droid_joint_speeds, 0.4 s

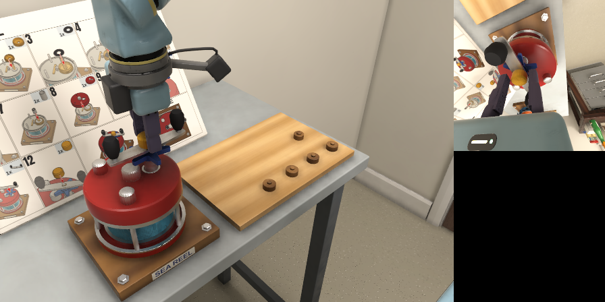R joints -54 37 -28 87 -1 71 -81, 510 327 167, 0 0 -100, -99 13 0, 33. Torso joints 473. Camera 137 515 449, 62 -52 -59, -65 -76 -1

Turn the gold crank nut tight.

[0.41, -0.10, 0.59, 0.03, -0.38, -0.10, -1.75, 0.54, 0.000]
